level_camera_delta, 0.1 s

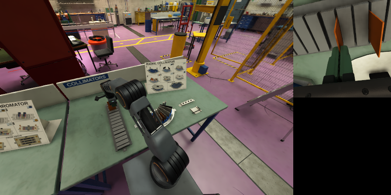R -263 597 517, 0 100 0, -42 0 91, 1. Base. Camera 674, 0 71 71, 100 0 0

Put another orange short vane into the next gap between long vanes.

R500471500500500500499 B500500500
